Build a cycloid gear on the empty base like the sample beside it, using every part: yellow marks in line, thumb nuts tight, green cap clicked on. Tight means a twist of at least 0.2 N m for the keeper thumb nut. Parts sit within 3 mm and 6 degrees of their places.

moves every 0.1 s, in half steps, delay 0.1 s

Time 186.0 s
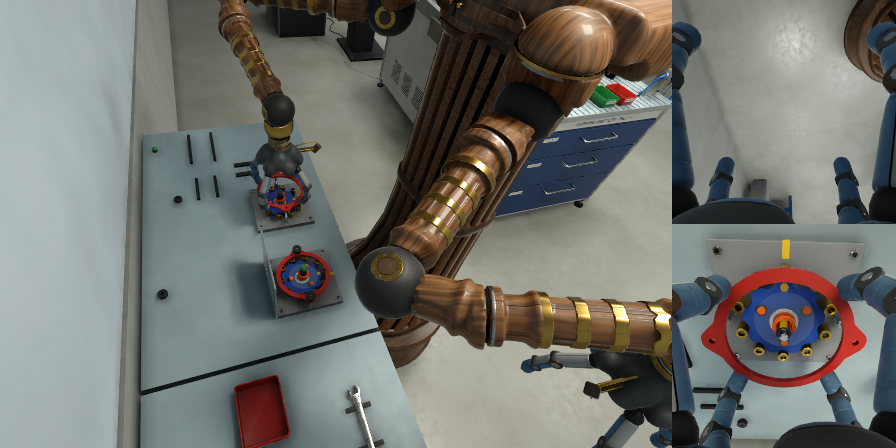C550 R475707453499600501457500410138t500420679i580500679m500578679r422500679e435598541 L627663294500600500415500552195t500610679i610500679m500390679r390500679e532620324

hold
hold
hold
hold
hold
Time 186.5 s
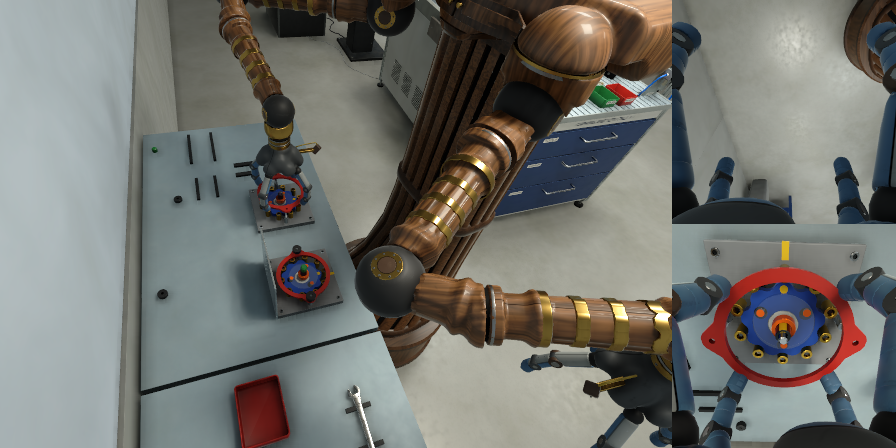C550 R474708453500600500457500410138t500420679i580500679m500578679r422500679e435599541 L627663294500600500415500552195t500610679i610500679m500390679r390500679e532620324

R499500504
hold
R500498502
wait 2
R500508500500502500500
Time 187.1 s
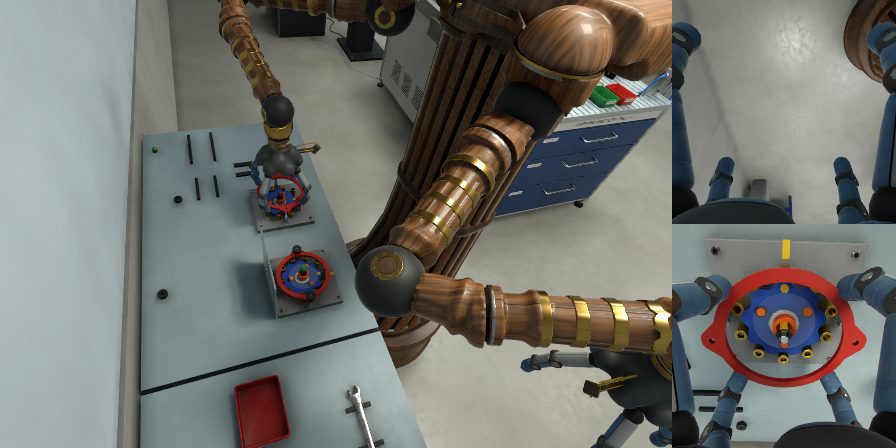C550 R474708453500600500457500410138t500420679i580500679m500578679r422500679e435599542 L627663295500600500415500552195t500610679i610500679m500390679r390500679e532620324

R498516500
R500514500
R500508500
R502502502
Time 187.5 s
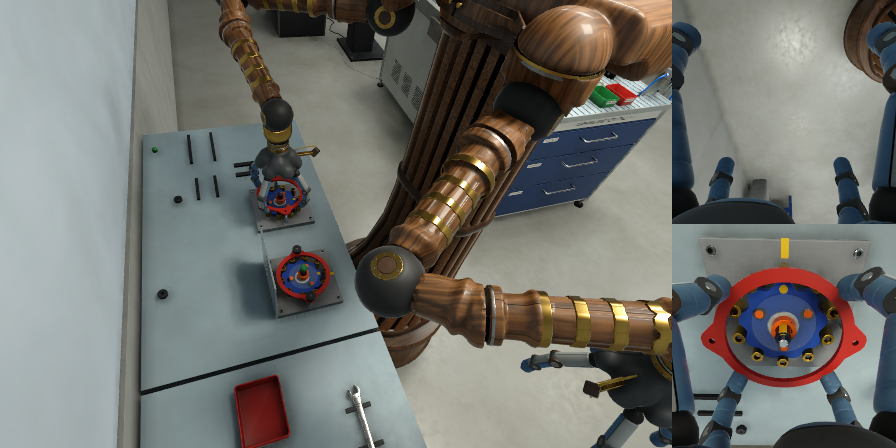C550 R474710453500600500456500410138t500420679i580500679m500578679r422500679e435601541 L627663294500600500415500552195t500610679i610500679m500390679r390500679e532620324

R503502505
R501504504
R499504504i477499499r523499498
R498502502
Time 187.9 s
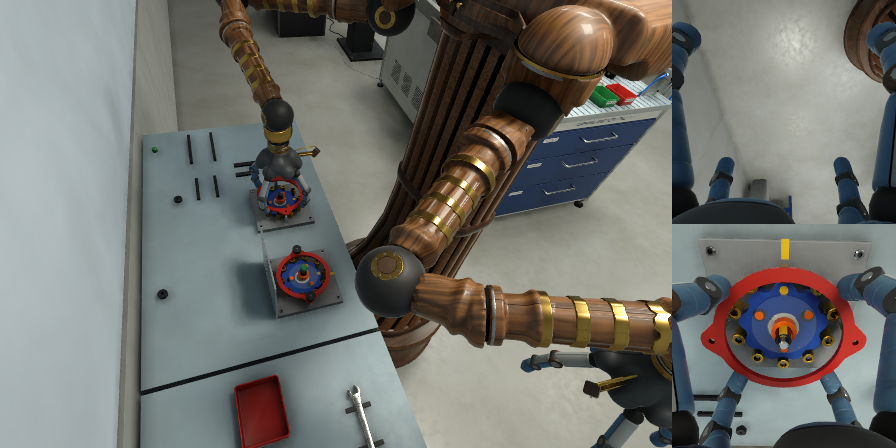C550 R474711453500600500456500410138t500420679i580500679m500578679r422500679e435601541 L627663294500600500415500552195t500610679i610500679m500390679r390500679e532620324

R498500500
R500500500
R500502500
R500502502
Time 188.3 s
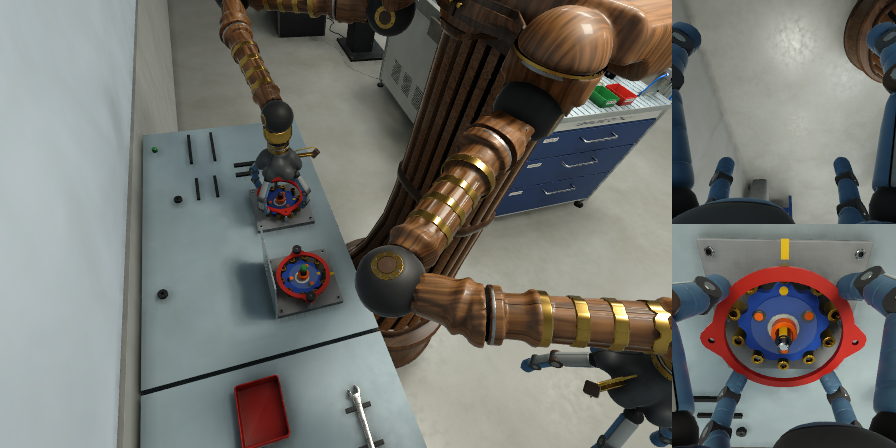C550 R474711453500600500456500410138t500419679i580499679m500577679r422499679e435602541 L627663295500600500415500552195t500610679i610500679m500390679r390500679e532620324

hold
hold
R500508502
R500516502
R500518502
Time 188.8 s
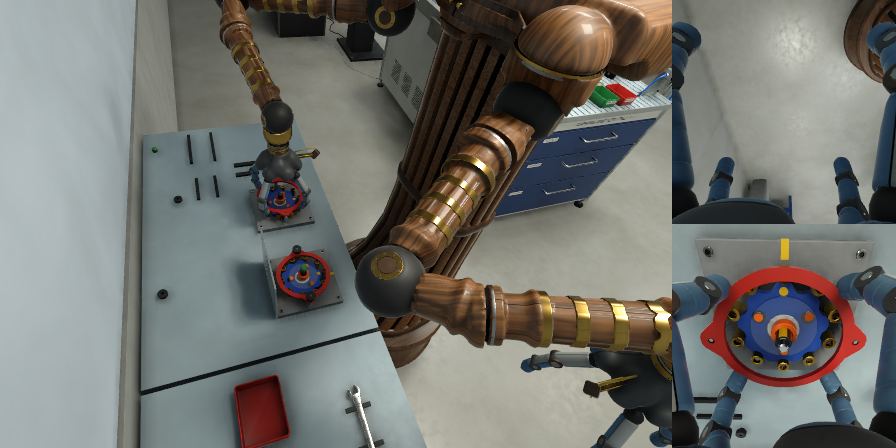C550 R474712453500600500456500410138t500419679i580499679m500577679r422499679e435603541 L627663294500600500415500552195t500610679i610500679m500390679r390500679e532620324

R500514502
R500508502
hold
hold
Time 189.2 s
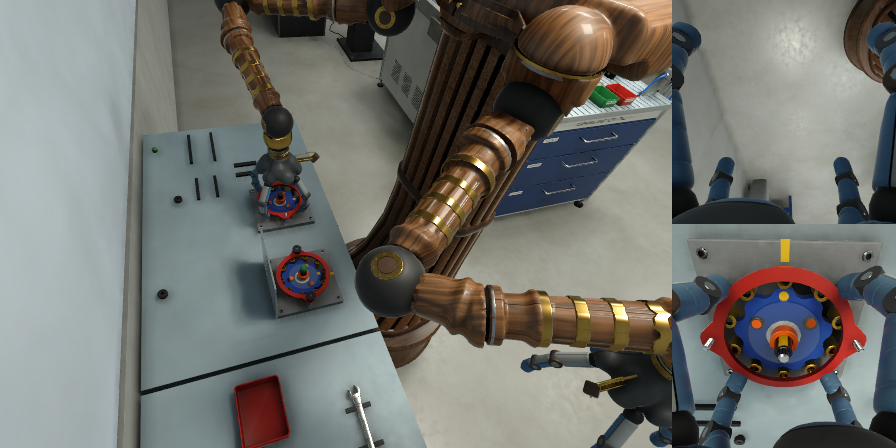C550 R474716453500600500456500410138t500419679i580499679m500577679r422499679e435605541 L627663294500600500415500552195t500610679i610500679m500390679r390500679e532620324

Rt500512500i483500499m500485499r517500499
Rt500504500i494500500m500495500r506500500
Rt500499500i501500500m500501500r499500500
R500498502500502500500t500499500i501500500m500501500r499500500
Rt500499500i501500500m500502500r498500500
R502498502t500498500i502500500m500502500r498500500
R502496502t500495500i505501500m500507500r494500500
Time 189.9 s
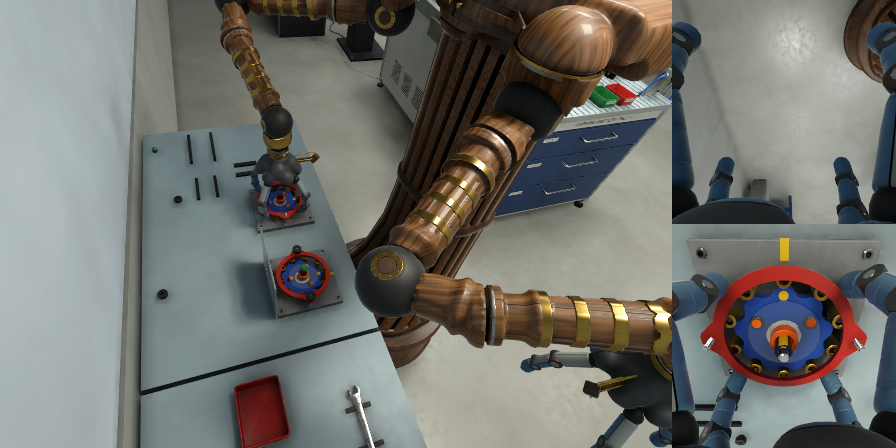C550 R474716453500600500455500411143t500417679i583499679m500579679r420499679e435605541 L627663294500600500415500552195t500610679i610500679m500390679r390500679e532620324

R502492502t500494500i507501500m500508500r493501500e499492496
R502480502t500497500i504501500r494501500e497478495
R502470502i501500500e498476502
R502476502
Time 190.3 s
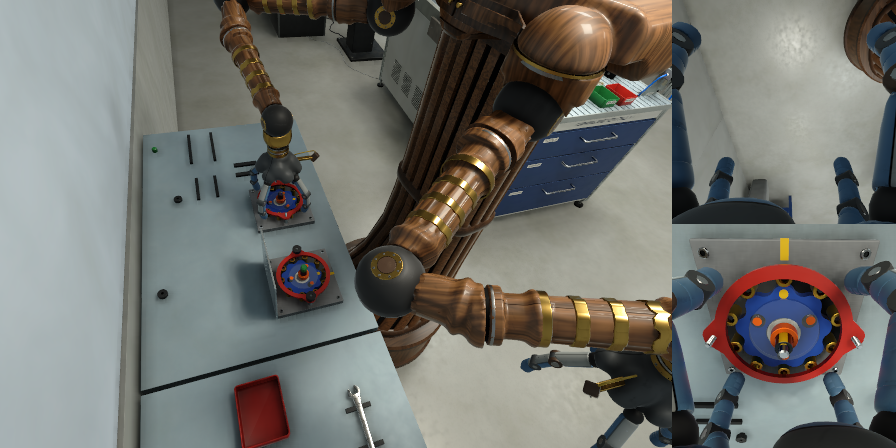C550 R474714453500600500455500411156t500411679i588500679m500587679r414500679e435603541 L627663295500600500415500552195t500610679i610500679m500390679r390500679e532620324

hold
hold
hold
R498470502500496500500t500507500i494500500m500494500r506500500
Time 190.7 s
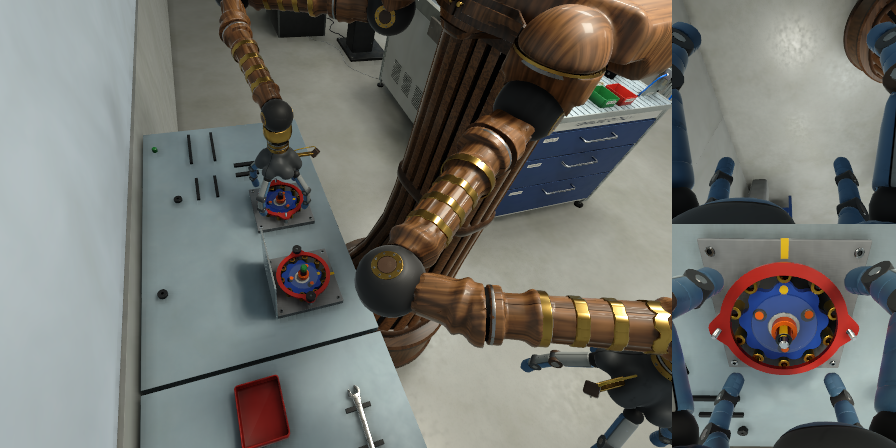C550 R474711453500600500455500411156t500412679i588500679m500587679r413500679e435601541 L627663295500600500415500552195t500610679i610500679m500390679r390500679e532620324

R490444501500492500500t500513500i488500500m500488500r511500500
R455442502500484500500t500512500i487500500m500487500r512500500
R417456502500476500500i487500500m500488500r512500500e507440523
R389476502500466500500t500503500i488500500m500488500r512500500e507448521
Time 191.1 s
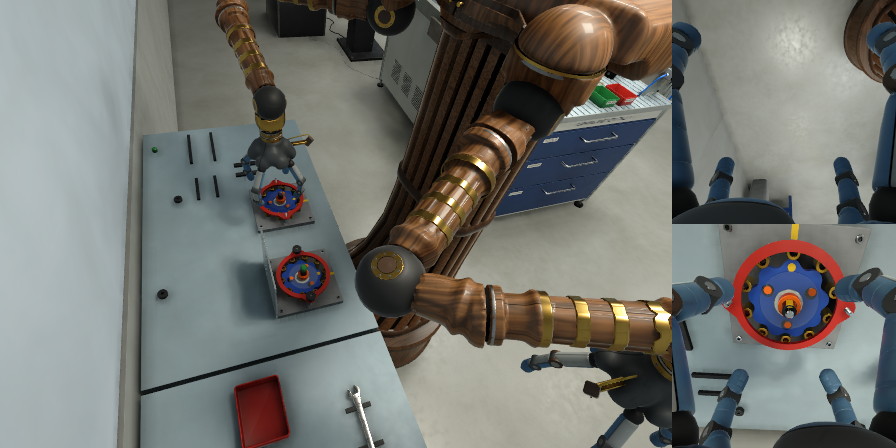C550 R467701453500600500464500407132t500424679i576500679m500576679r423500679e435593543 L627663294500600500415500552195t500610679i610500679m500390679r390500679e532620324

R376492502500458500500t500503500i488500500m500488500r512500500e506466515
R375498500498454500500t500505500i488500500m500488500r512500500e504482511
R374498502500452500500t500510500i488500500m500488500r512500500e501492504
R374496502500452502500t500512500i488500500m500488500r512500500e499498496
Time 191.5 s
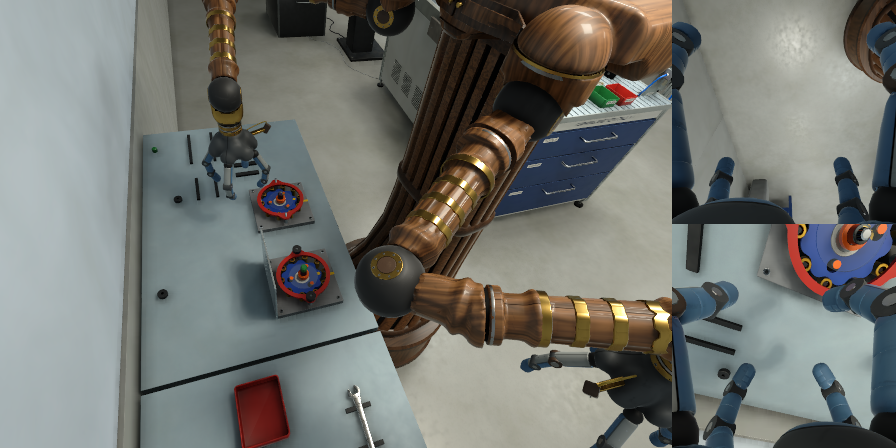C550 R440699453501600500495500400113t500429679i562500679m500562679r438500679e437585547 L627663295500600500415500552195t500610679i610500679m500390679r390500679e532620324

R376498502500452502500t500512500i488500500m500488500r512500500e496504487
R376500502500454502500t500512500i488500500m500488500r512500500e494510483
R377502500500456502500t500512500i488500500m500488500r512500500e492518475
R385510499499462504500t500512500i488500500m500488500r512500500e490526470
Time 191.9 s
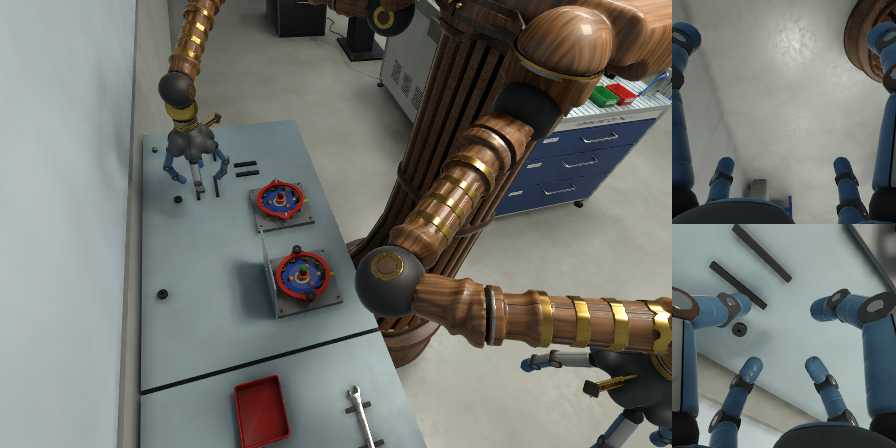C550 R408699453501600500535500406079t500447679i546500679m500546679r454500679e436586545 L627663295500600500415500552195t500610679i610500679m500390679r390500679e532620324

R401524502499468504500t500512500i488500500m500488500r512500500e490538470
R437540503500478502500t500512500i488500500m500488500r512500500e492542473
R471546502499488504500t500512500i488500500m500489500r512500500
R492532501499494504500t500512500i495500500m500495500r506500500
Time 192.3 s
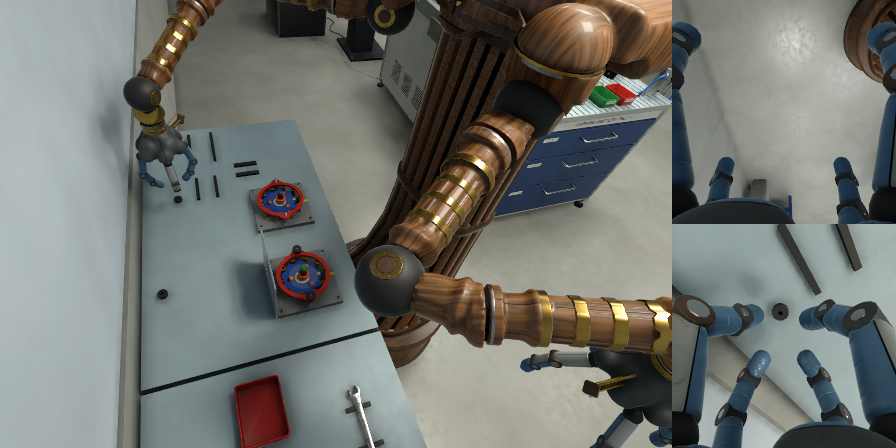C550 R393705453501600500550499413053t500460679i534500679m500533679r466500679e434592540 L627663295500600500415500552195t500610679i610500679m500390679r390500679e532620324

Rt500506500r502500499
Rt500503498i492500497m500492497r508500497
Rt500502500i498500500m500498500r502500500
Rt500502500i497500499m500497499r502500499
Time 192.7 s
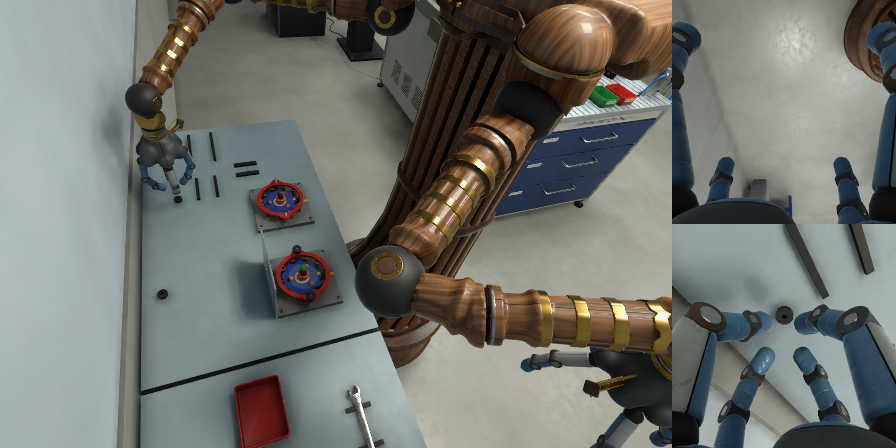C550 R393708453500600500551500414038t500469678i527500678m500526678r474500678e434595540 L627663295500600500415500552195t500610679i610500679m500390679r390500679e532620324

Rt500507498i492500496m500492496r507500496
R502504500t500501501i501500501m500501501r499500501
R502524500500496500500t500501500i499500500m500499500r501500500
R502544502500494500500t500505498i493500497m500493497r507500497
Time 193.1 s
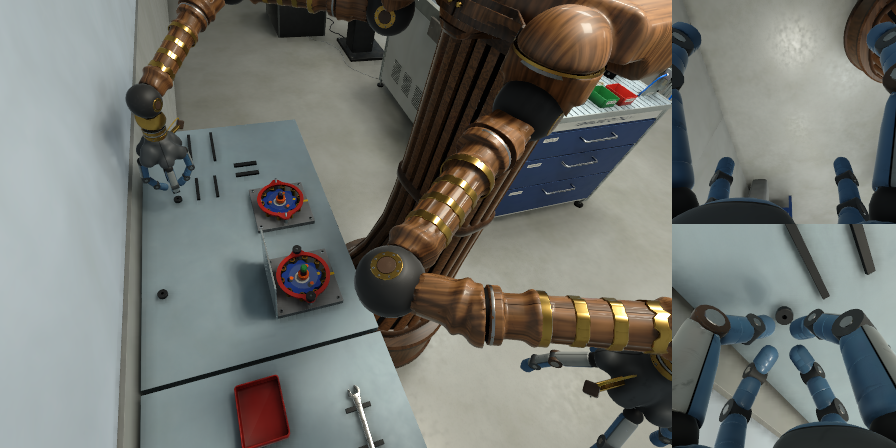C550 R393709453500600500552500414031t500473678i523500677m500523677r476500677e434595539 L627663295500600500415500552195t500610679i610500679m500390679r390500679e532620324

R502554502500494500500t500500501i503500501m500503501r497500501e497534479
R502552500500494502500t500499501
R502542502t500497502
R504530503
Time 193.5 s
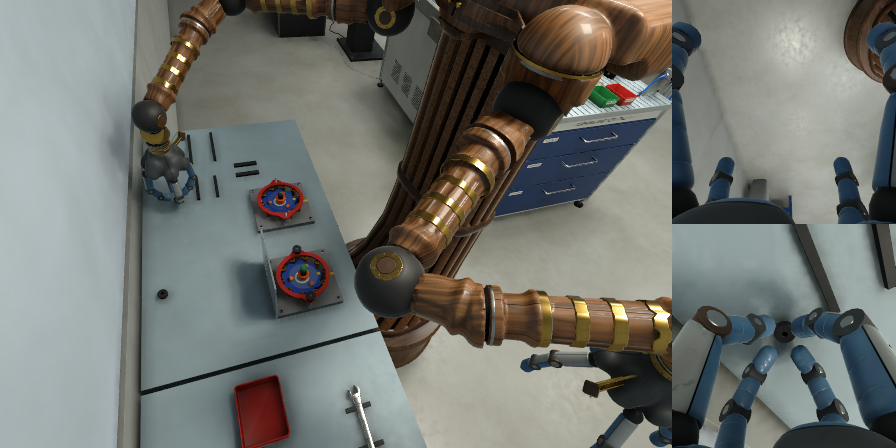C550 R392720453500600500556500417032t500473679i525500678m500525678r474500678e434601537 L627663295500600500415500552195t500610679i610500679m500390679r390500679e532620324

R502514502
R502502502500500500500
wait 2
Rt500504500i498500501m500498501r502500501
R502500500t500505500i496500501m500496501r504500501
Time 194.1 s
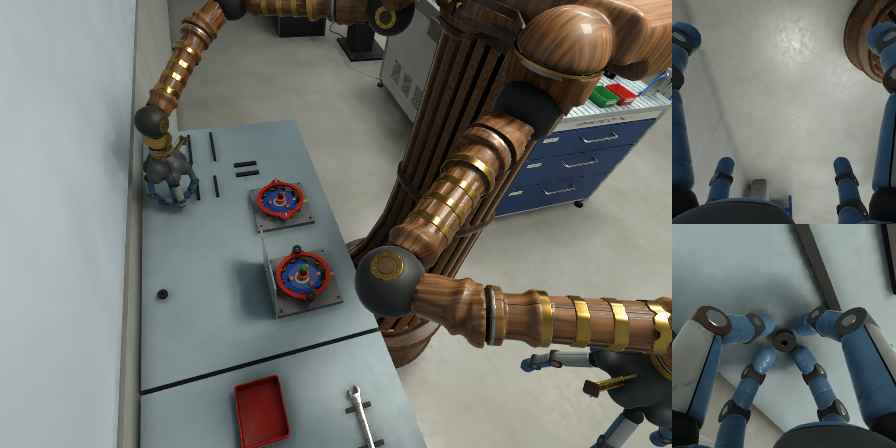C550 R393723453500600500556500417034t500473679i527500678m500527678r473500678e434604536 L627663295500600500415500552195t500610679i610500679m500390679r390500679e532620324

Rt500505500i495500500m500495500r505500500
R502498500500502500500t500505500i494500500m500494500r506500500
Rt500505500i494500500m500494500r506500500
Rt500501500i494500500m500497500r506500500
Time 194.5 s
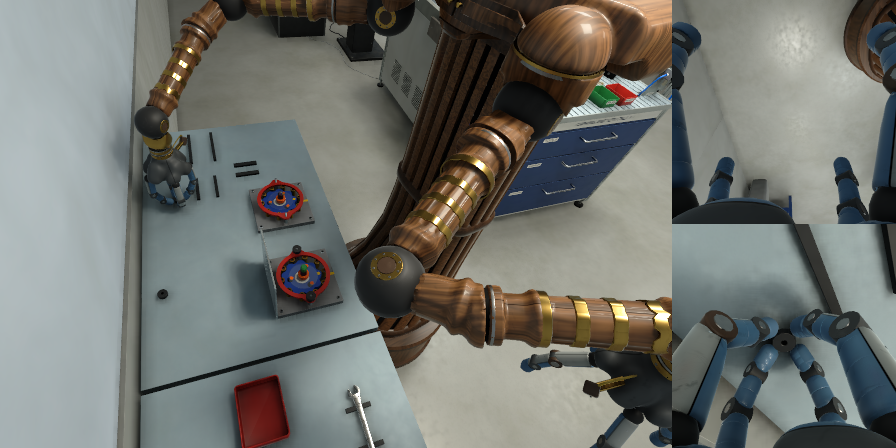C550 R393724453500600500555500417024t500478679i522500679m500522679r477500679e434605536 L627663295500600500415500552195t500610679i610500679m500390679r390500679e532620324

Rt500503498i495500497m500495497r504500497
R502496502t500508495i489500493m500489493r510500493
R502480502500496500500t500512493i484500490m500483490r516500490
R508458503500488500500t500512494i484500491m500483491r517501491
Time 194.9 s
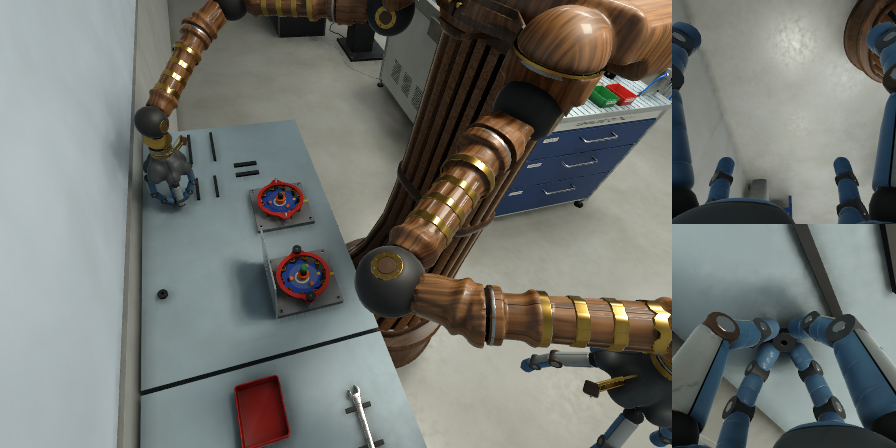C550 R393723453500600500555500417021t500480679i520500679m500520679r479500679e434604537 L627663295500600500415500552195t500610679i610500679m500390679r390500679e532620324

R529438508500466500500e503456523
R554428516500442500500e505444533 Le493500505
R578440521500422500500e506450539
R593462526500410498500e511462538
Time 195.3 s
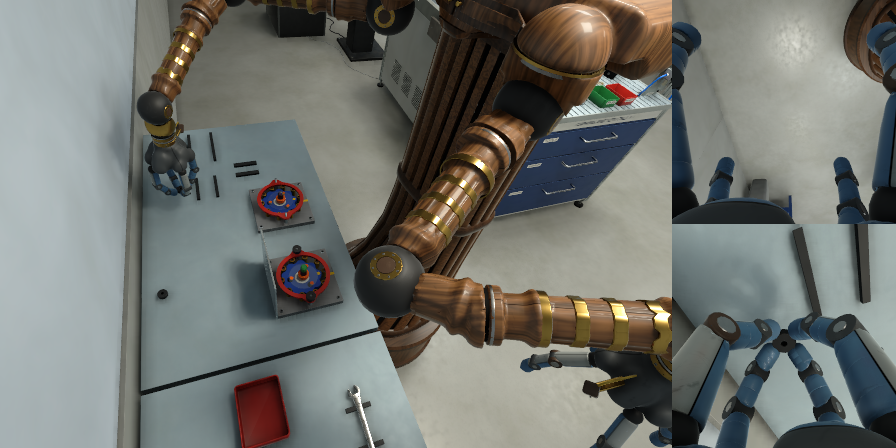C550 R399711454499600500574501433020t500481679i519500679m500520679r480500678e435595542 L627663295500600500415500552195t500610679i610500679m500390679r390500679e532620324

R595478526500406498500e511470534
R592490523500404498500e509478524
R590496523500404498500e508482517
R588498523500404498500e506480513
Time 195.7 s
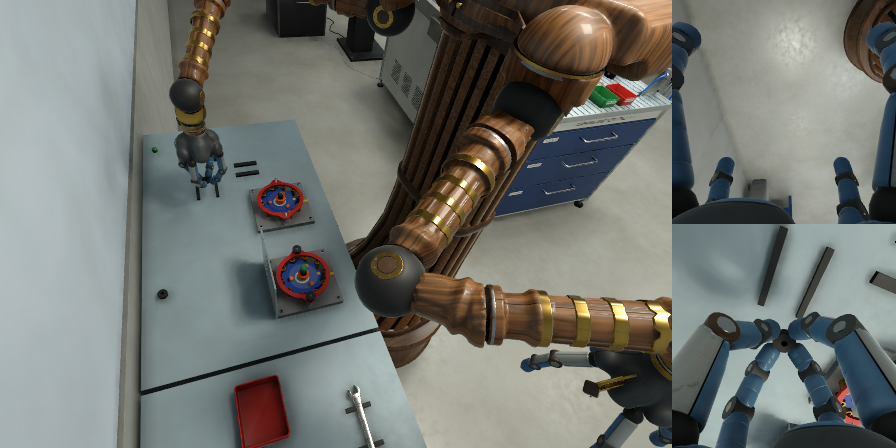C550 R419706459499600500600501498020t500481679i519500679m500520679r480500678e438587551 L627663295500600500415500552195t500610679i610500679m500390679r390500679e532620324

R589500525502406498500
R590498523500406498500
R594500524500404498500e504482503
R597500526500406498500e503476496
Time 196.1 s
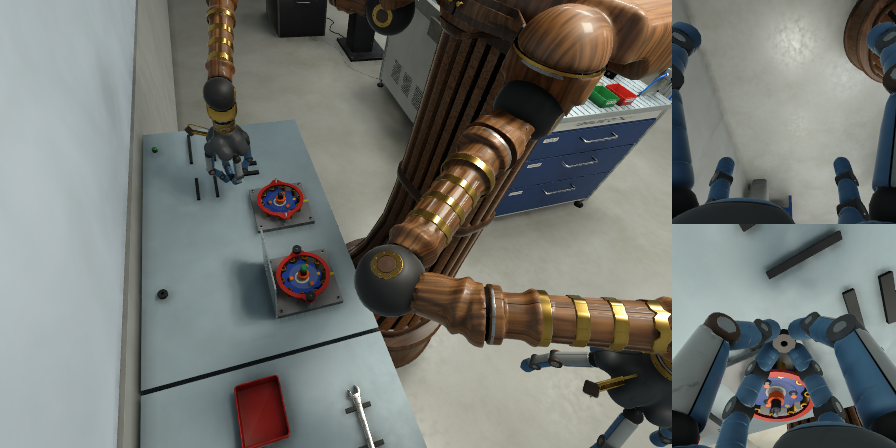C550 R438705464499600500576501565020t500481679i519500679m500520679r480500678e439582554 L627663295500600500415500552195t500610679i610500679m500390679r390500679e532620324

R601500527500412498500i484498491m501483491e501478492
R599498527500420498500
R586498523500440498500
R564500517500464500500
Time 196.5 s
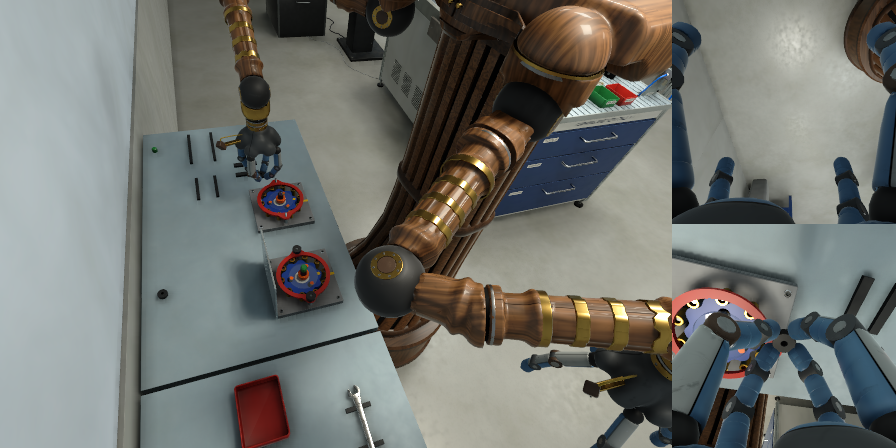C550 R460705469499600500518500598020t500481679i519500679m500520679r480500678e440577554 L627663295500600500415500552195t500610679i610500679m500390679r390500679e532620324

R535500509500482500500
hold
hold
R500500502500502498500
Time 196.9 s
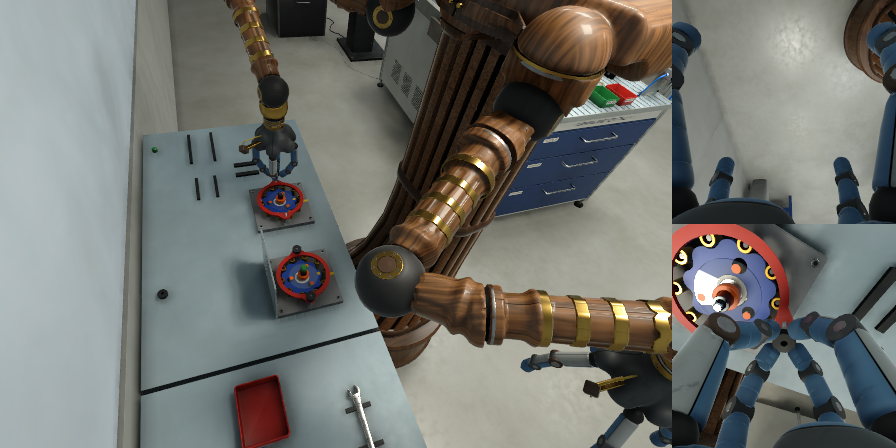C550 R469705471499600500500500600020t500481679i519500679m500520679r480500678e440576553 L627663295500600500415500552195t500610679i610500679m500390679r390500679e532620324

hold
hold
R500506500
R500514500
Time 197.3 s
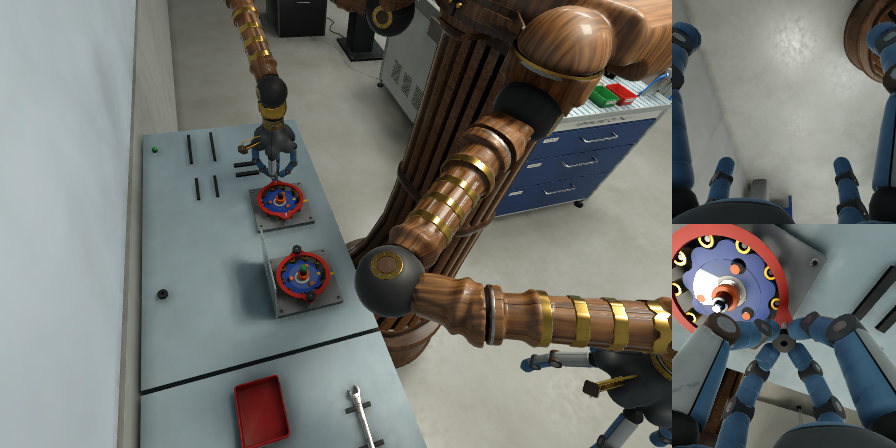C550 R468706471500600500500500600020t500481679i519500679m500520679r480500678e440576553 L627663295500600500415500552195t500610679i610500679m500390679r390500679e532620324

R502516502
R502514502
R502516500
R502516502
